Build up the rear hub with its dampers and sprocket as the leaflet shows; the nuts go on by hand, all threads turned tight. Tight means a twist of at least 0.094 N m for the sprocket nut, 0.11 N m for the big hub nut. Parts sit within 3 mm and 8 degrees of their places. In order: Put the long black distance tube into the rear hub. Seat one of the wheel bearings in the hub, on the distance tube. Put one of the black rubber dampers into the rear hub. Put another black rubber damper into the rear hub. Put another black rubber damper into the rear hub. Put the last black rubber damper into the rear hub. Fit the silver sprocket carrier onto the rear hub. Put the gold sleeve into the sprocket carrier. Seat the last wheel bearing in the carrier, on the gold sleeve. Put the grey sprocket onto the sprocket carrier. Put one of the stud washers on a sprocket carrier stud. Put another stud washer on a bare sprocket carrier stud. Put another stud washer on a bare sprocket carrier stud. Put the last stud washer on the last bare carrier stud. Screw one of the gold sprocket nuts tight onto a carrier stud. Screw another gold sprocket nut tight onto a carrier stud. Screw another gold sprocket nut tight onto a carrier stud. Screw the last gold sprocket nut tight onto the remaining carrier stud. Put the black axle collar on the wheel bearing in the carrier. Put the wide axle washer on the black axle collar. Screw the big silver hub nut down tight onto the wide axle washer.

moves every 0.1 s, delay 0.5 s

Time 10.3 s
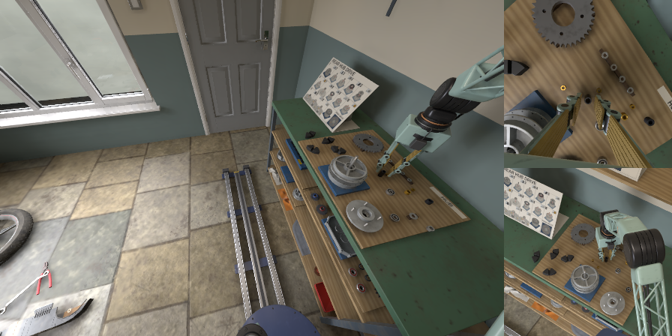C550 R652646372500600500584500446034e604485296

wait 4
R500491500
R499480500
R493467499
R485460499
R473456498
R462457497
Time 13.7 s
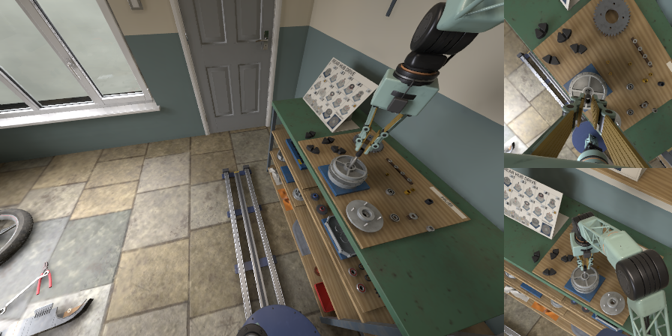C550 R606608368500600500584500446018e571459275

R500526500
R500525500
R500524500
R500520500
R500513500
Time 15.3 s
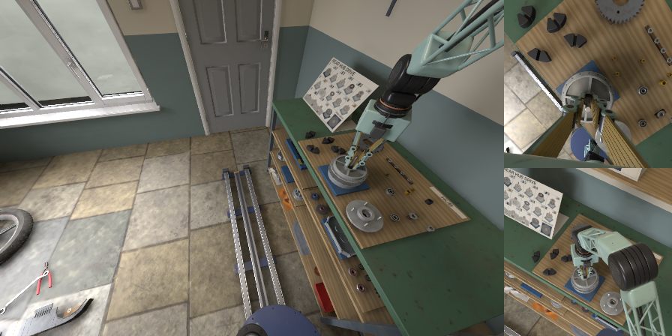C550 R606631368500600500584500446019e575467286

R500477500
R500461499
R502453499500500500518
R511459495500498500500
R524475491499496500500
R537505486499494500500
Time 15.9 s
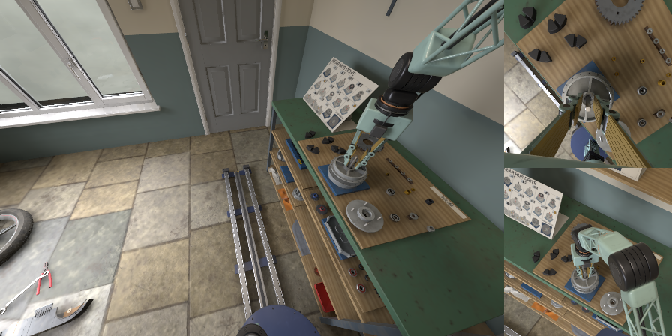C550 R606628368500600500584500446029e575466286

R543530482499493501500
R546543480499493500500
R548543480500492499500
R547542481500492499500
R547542480500493499500
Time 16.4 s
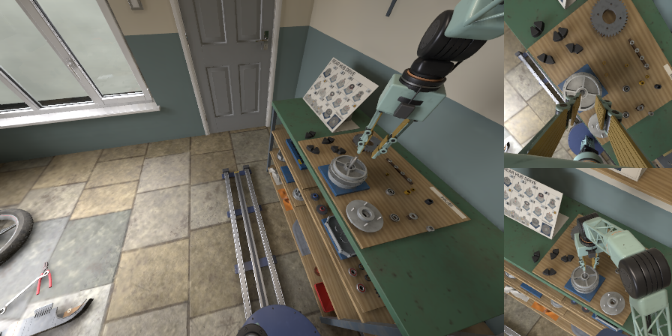C550 R613610366501600501586500449045e574460275

R543540482500493498500
R537533484500494497500
R525527489500496497500
R514520493500498498500
R506510497
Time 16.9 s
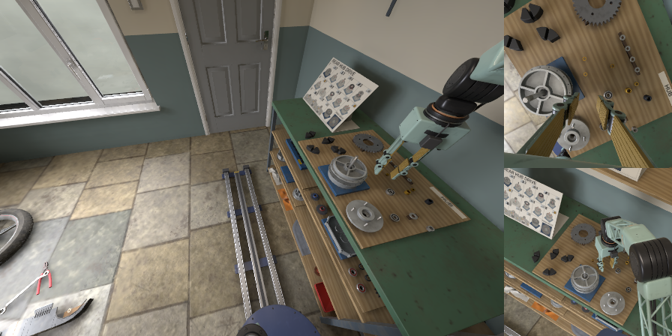C550 R637632355498600500593502462047e591467280

R502503500
hold
hold
hold
hold
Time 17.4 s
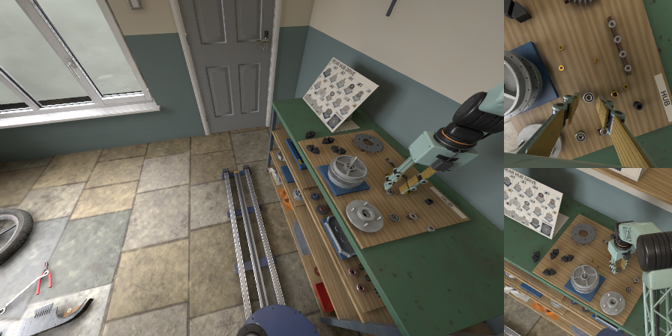C550 R651647349499600500595501470047e605476284

hold
R500506500
R500511500
R500513500
R500509500
R500505500
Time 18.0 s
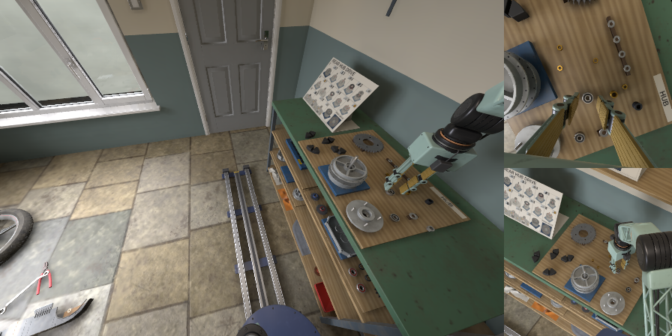C550 R652647349500600500595500470047e605476284

hold
hold
R500500500501500500477
hold
R500500500500500500500
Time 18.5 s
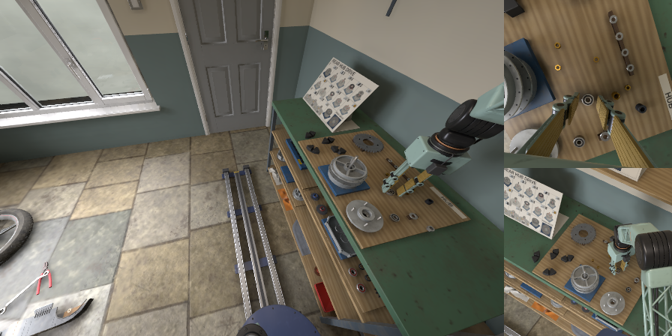C550 R652651349500600499595500470047e606478286

hold
hold
hold
R500500500500500500492
hold
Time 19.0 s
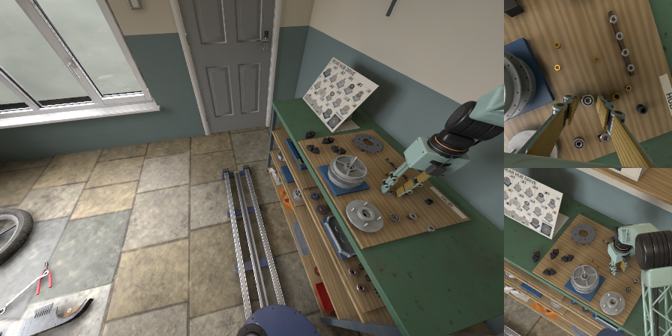C550 R652652349500600500595500470043e606478286

hold
R500490500
R499478500
R495462501
R490454504
R478450509
R467453515
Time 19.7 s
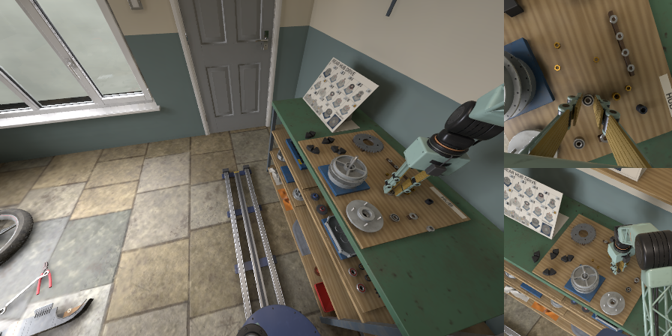C550 R652652349500600500595500470031e606478286

R455461520
R448470522
R444475524
R445476523
R449477522
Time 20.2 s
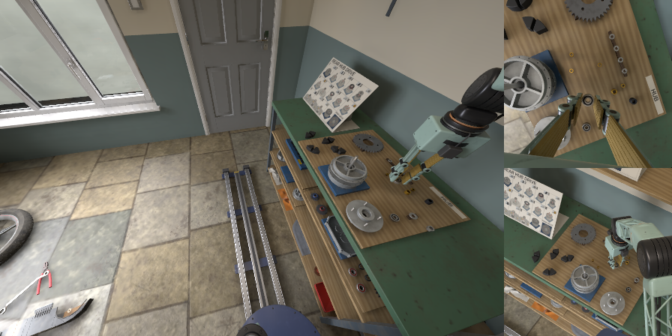C550 R645630352501600501595500469031e597469278

R456482519
R469494514
R482506507
R494509503
hold
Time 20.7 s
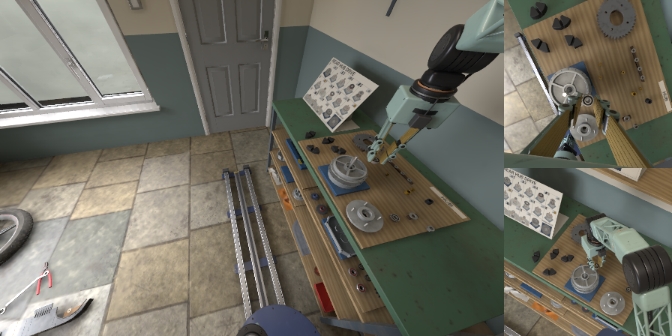C550 R618614363502600500595498469031e579461276

hold
hold
hold
hold
hold
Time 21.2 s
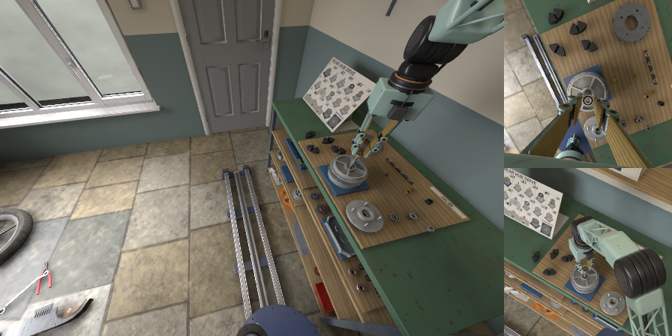C550 R606613368500600500595500470031e572461277

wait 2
R500503500
R500507500
R500510501
R500512501
R500518500
R500523500
R500525500
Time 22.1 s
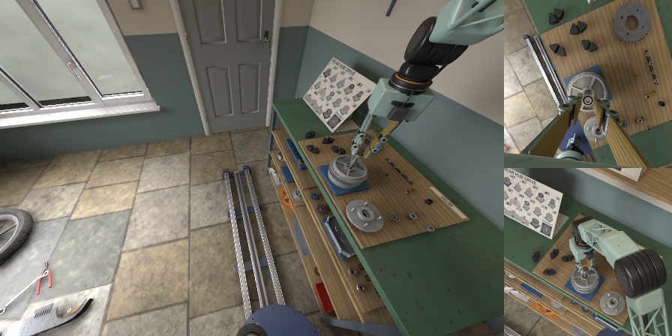C550 R606613368500600500595500470031e572461278

R500524500
R500520500
R500513500
R500505500
R500502500
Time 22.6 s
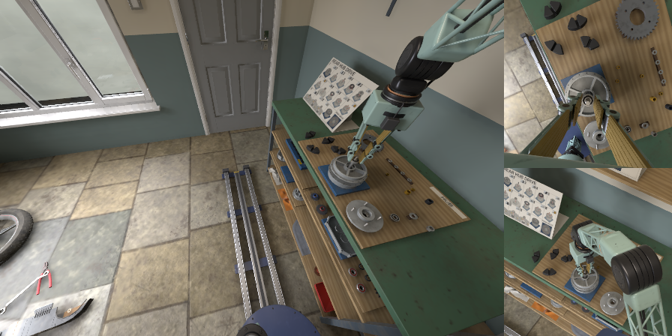C550 R606623368500600500595500470031e574464282

hold
hold
R500500500500500500511
hold
hold
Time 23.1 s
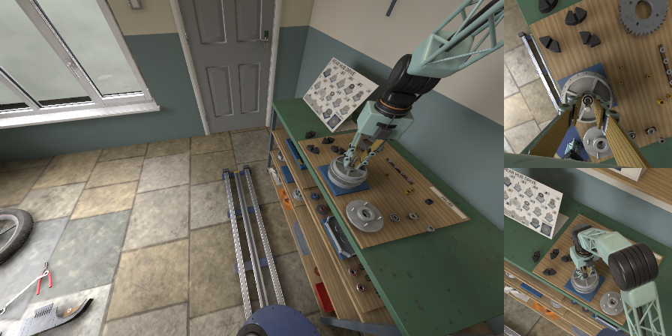C550 R606630369500600500595500470031e575467286

hold
hold
hold
R500490502
R501481506500501500540
R505481522500503500540
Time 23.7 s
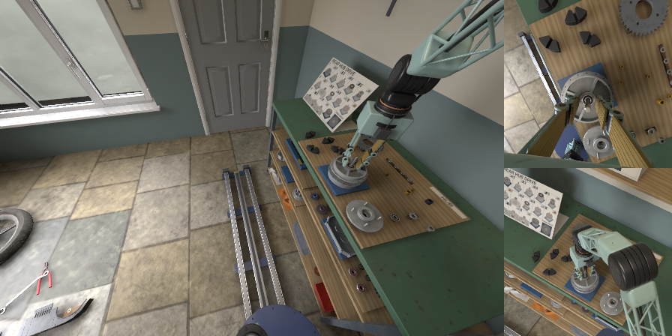C550 R606631369500600500595500470042e575467286

R509491541500506500540
R512505555499509500537
R513514560500510500500
R514520563501510500500
R513521561502509499500
R510528551502508499500
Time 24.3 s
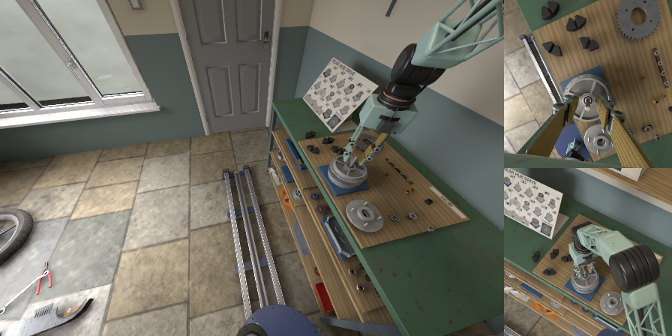C550 R607625373500600501595500468054e575466286

R508535539503506499500
R505534522503503499500
R502525508
R501513502
hold
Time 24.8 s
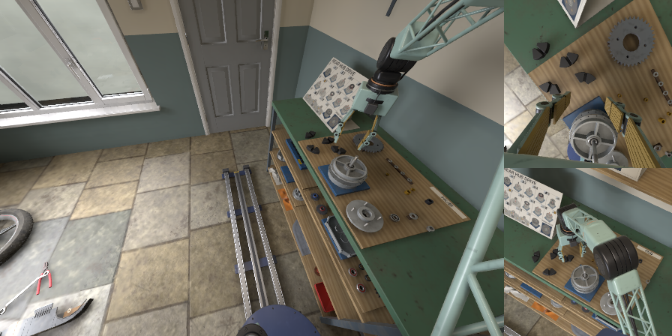C550 R613630403499600498588499452090e581486308

hold
hold
hold
hold
hold
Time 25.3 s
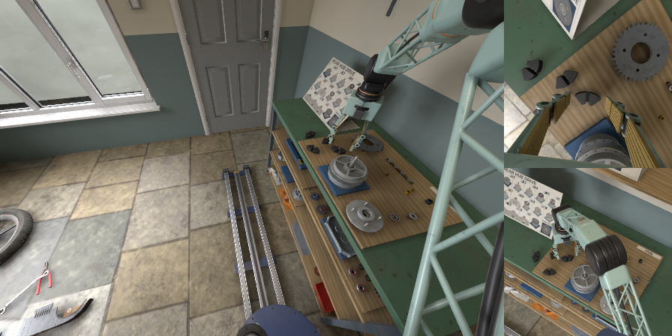C550 R616644414500600498585499447090e584499319

R500507500
R499512500
R499514500
R500510500
hold
